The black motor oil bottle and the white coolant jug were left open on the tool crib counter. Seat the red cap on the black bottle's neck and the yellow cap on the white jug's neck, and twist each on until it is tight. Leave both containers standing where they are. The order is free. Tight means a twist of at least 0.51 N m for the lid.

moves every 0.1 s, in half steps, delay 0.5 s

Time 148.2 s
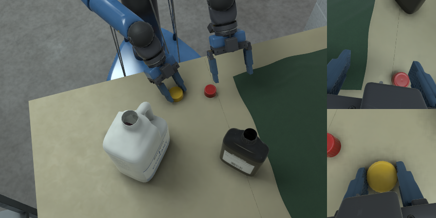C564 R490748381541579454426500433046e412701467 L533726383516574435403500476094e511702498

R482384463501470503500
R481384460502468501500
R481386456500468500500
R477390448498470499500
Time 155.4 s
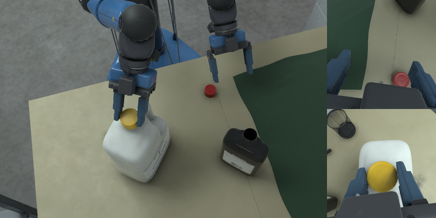C564 R463685332474579444409500542046e441676423 L533726383516574435403500476094e511701498

hold
hold
hold
R500500500500496500500
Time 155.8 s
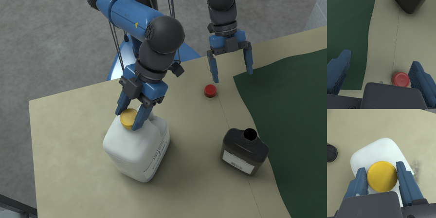C564 R463685332455579458431499572046e446669418 L533726383516574435403500476094e511702498

R503500499500474500500
R505500498500448500500
R503500497500422500500
R503498497500404500500
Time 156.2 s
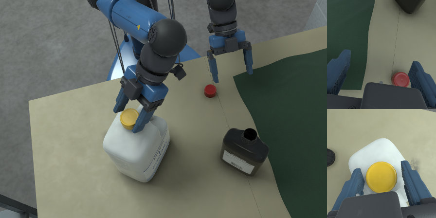C564 R462686332454579459434500575060e446668417 L533726383516574435403500476094e511702498

R504498500500398500500
R506500500500398500500
R507502498500398500500
R508500501501396498500
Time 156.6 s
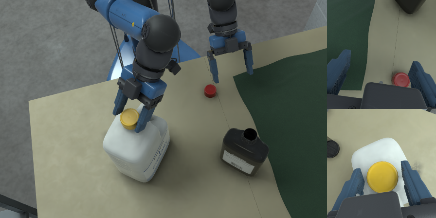C564 R463686332467579448415499553060e440676423 L533726383516574435403500476094e511702498

R507500503503396499500
R505500504502396501500
R504500506500396500500
R502498505501400498500
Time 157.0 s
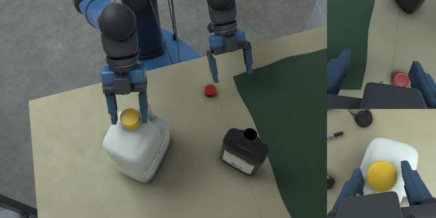C564 R464686332512579440402499479060e427685427 L532726383516574435403500476094e511702498

R502498505503414499500
R500498504500434500460
R500498504500464500460
R500498504500488500460
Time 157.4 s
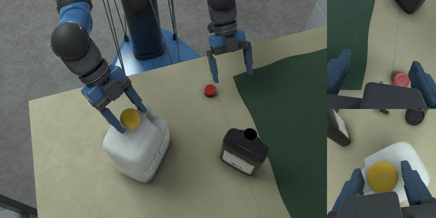C564 R466686333548579462438499421060e420682420 L533726383516574435403500476094e511702498

hold
R499500502500500500460
R499500502500502500490
R499500502499502502490
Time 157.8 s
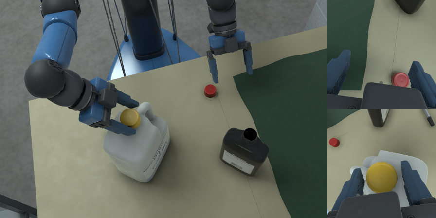C564 R466686333562579501502500400060e417669406 L533726383516574435403500476094e511702498

R499500502500500500490
R499500502500500500500
hold
hold
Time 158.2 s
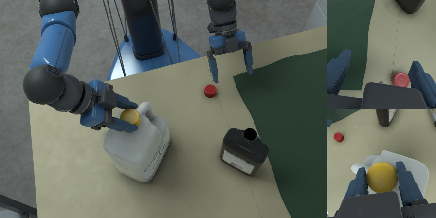C564 R466686334562579503504500400046e417669406 L533726383516574435403500476094e511701498

hold
hold
R498500499500518500500
R499500497500538500500
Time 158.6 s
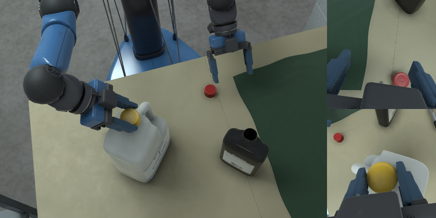C564 R466686334562579502503500400046e417669406 L533726383516574435403500476094e511702498

R499500497499556502500
R497500497500568500500
R497500497500572500500
R497500497500572500500
R496500499500572500500
R494500498500572500500
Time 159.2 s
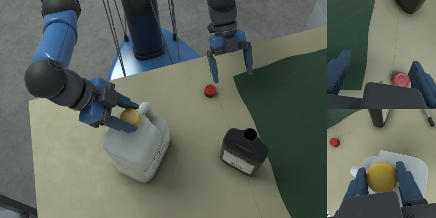C564 R466686333561579490484500401046e418675412 L533726383516574435403500476094e511702498

R494500498500572500500
R494500500500572500500
R494500500500572500500
R493500502500570500500
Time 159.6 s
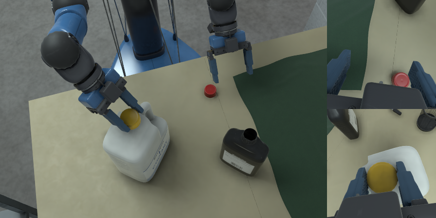C564 R466686332547579460435500424046e421683422 L533726383516574435403500476094e511702498

R495500502500560500500
R495500502500546500500
R497500503500526500500
R499500504500510500500
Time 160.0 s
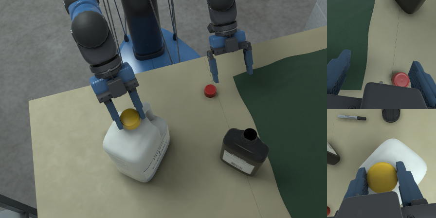C564 R465686332523579443407500463046e426685426 L533726383516574435403500476094e511702498

R499500502
hold
R499502502500502500500
R497506503502516501500
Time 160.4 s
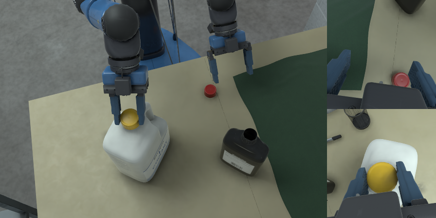C564 R464686331494579438400500509046e434682426 L533726383516574435403500476094e511702498

R497512503502532501500
R497516503502538501500
R497520503502538501500
R497522503502538501500
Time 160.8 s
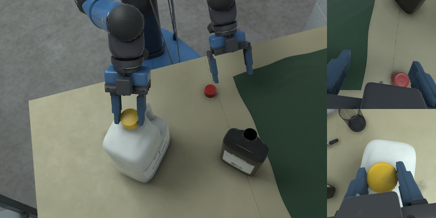C564 R464686331493579438401500511046e434682426 L533726383516574435403500476094e511702498

R497522503502540501500
R497522503503542499500
R496524505503542499500
R496524505503542499500
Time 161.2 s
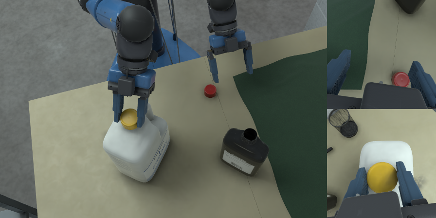C564 R463686332479578441406500533046e438678424 L533726383516574435403500476094e511701498

R499524504503538499500
R497522501503528499500
hold
hold
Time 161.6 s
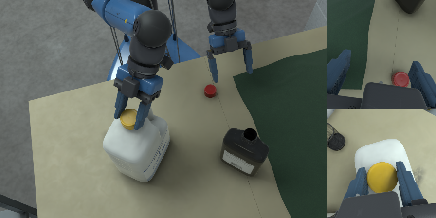C564 R463686332465578448417500556046e442674421 L533726383516574435403500476094e511701498

R500504494500500500500
hold
hold
hold
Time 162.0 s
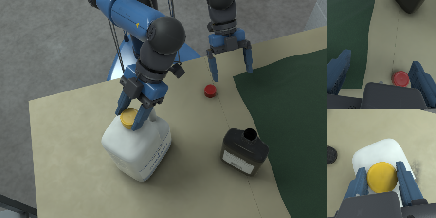C564 R463686333455578456431500572046e446669418 L533726384516574435403500476094e511702498

R501502498500500500500
hold
hold
hold
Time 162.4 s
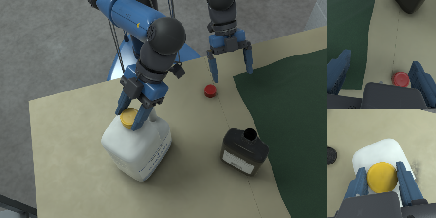C564 R463686333455578457431500572046e446669419 L533726383516574435403500476094e511702498

R500500500
hold
hold
hold
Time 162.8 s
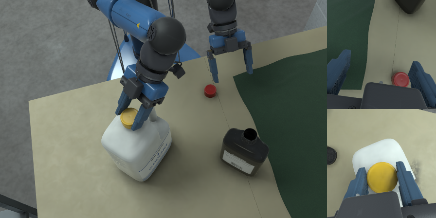C564 R463686333455578456431500572046e446670419 L533726383516574435403500476094e511702498

hold
R500500500500500500524
hold
hold
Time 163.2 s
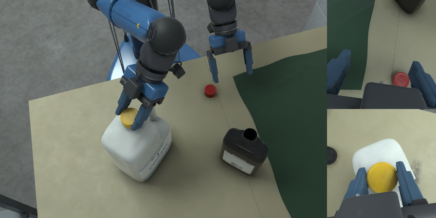C564 R463686333455578456431500572046e446670419 L533726383516574435403500476094e511702498

hold
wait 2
R503488503503506499500
R511466511 L497502501
R513450511501486496511 L485512511502506501491
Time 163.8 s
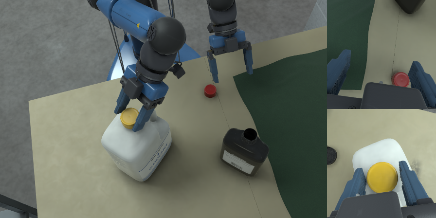C564 R463686333455578456431500572069e446670419 L533726383516574435403500476094e511702498

R503446508501452496500 L459530527502514501500
R492450503501430498520 L443540536503518499484
R489454502496430500500 L440542539504518500500
R489462500490440503524 L448536534504516501490
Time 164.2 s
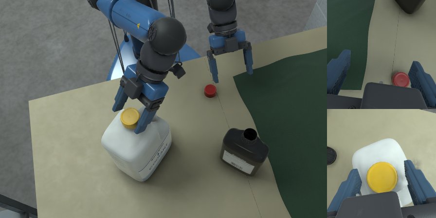C564 R463684333454578458433500574070e447667418 L533726383516574435403500476094e511701498

R494474500492454503500 L463528524502512501500
R499484497494470504500 L478520513500508500500
R501492498 L492510505
hold
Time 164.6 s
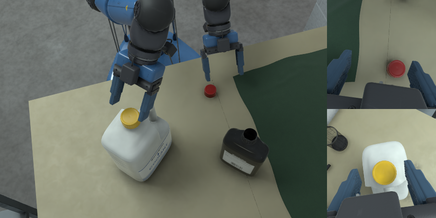C564 R464673335474579445410501543074e442674421 L524733389509576435401500486078e510701506

hold
R500500500
hold
hold
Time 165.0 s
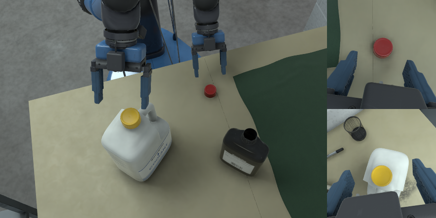C564 R462667335491576435401500514094e437678423 L516739393504576436400500494074e510701511

hold
L500498500
hold
hold
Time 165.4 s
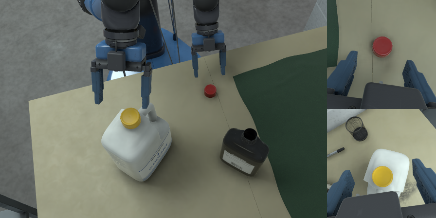C564 R463667334491576435401500515094e438678422 L516739393504576435400500494074e510701511

hold
L502512479502502501493
L503524458502502501486
L503530454
L503530460500500500484
L500526472
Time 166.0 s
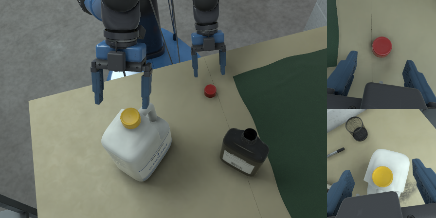C564 R463667334491576435401500515094e438678422 L516738393504576435400500494074e510701511

L499522485
R499498504
L499502502
hold
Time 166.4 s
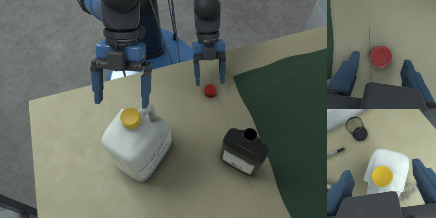C564 R463667334491576435401500515094e438678422 L517744385503577436400500495058e510702502

L500500500500500500460
L500500500500500500460
L500500500500500500460
hold
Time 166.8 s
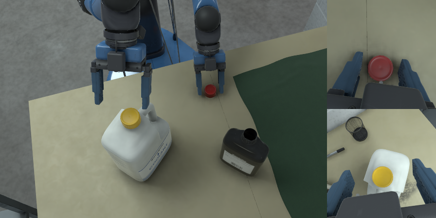C564 R463667335491575435401500515094e438678423 L517748382503577436400500495058e510702500

L500498500500500500460
L500498500500500500490
L500500500500500500490
L500500500500500500490
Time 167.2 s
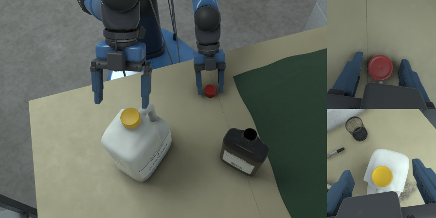C564 R463667334491576435401500515094e438678423 L517748382503577436400500495054e510702500

hold
hold
hold
hold
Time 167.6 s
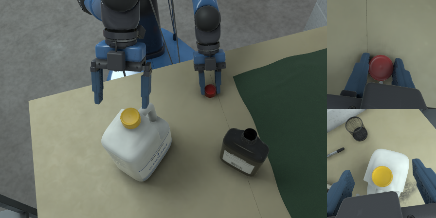C564 R463667334491576435401500515094e438678423 L517748382503577436400500495038e510702500

hold
R508500501500496500500 L503470497501498503500
R523504502500490500500 L511440489503494503500
R556514505497478501500 L529422470506486507500
R585524507496466500500 L549414452509478510500
R593536508496460500500 L560410446510474513500
R591546508494460500500 L562410445510474513500
R588554506490460498500 L558408445511474511500
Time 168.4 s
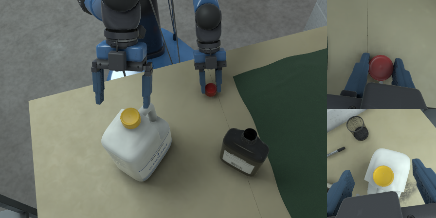C564 R465668335493575435401500511094e438678423 L518741381504577437400499493038e510702498

R583560508488462498500 L554406444510472508500
R582570510489462496500 L547406441509468505500
R581580512487462495500 L538408435507466503500
R578588509485464494500 L525412424505464498500
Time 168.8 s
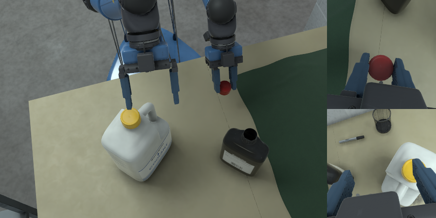C564 R484675336511573433401499483094e440680428 L530722370507582443404491475038e514699478

R576594508486464492500 L514418415504460491500
R564596506485464490500 L499434409501456486500
R549592502485466488500 L484452408498456482500
R527578498488472487500 L476472418495462481500
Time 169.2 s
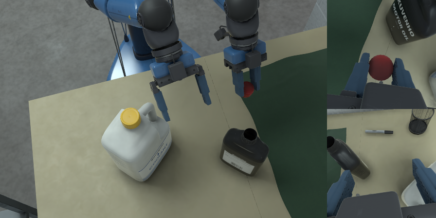C564 R503691338532566432410499456094e438685434 L540701357516586452413489452038e519688454

R511558494489478485500 L474488430493470480500
R502540494492482486500 L479502449491478484500
R498524495495488492500 L485506466494486489500
R497512497 L492506482496494494500
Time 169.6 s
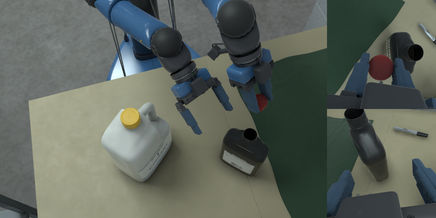C564 R518711339553557437425498434094e436688438 L541687337538585462433497426038e514670432

hold
hold
hold
hold
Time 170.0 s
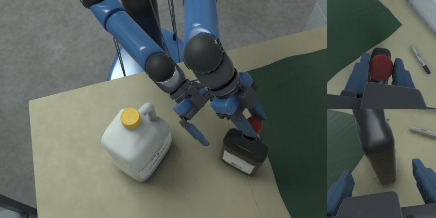C564 R519721338566548442434500425094e433688437 L536686325554577467447501415038e508657422

hold
L500502500
hold
R499498502
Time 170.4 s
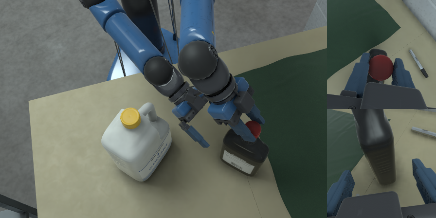C564 R519722338567547442435500424094e433688436 L536686324555577466448500415038e507656422

hold
hold
hold
R519502484499500497500
R538506468499498497497
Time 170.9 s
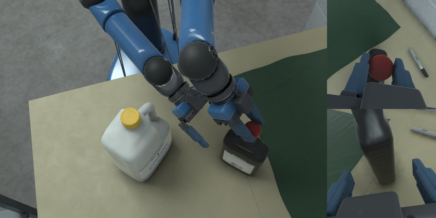C564 R519722337567547442435500424094e433688436 L536686324555577466448500415038e507656422

R548504459
R548506459502500501495
R541502467
R528500477
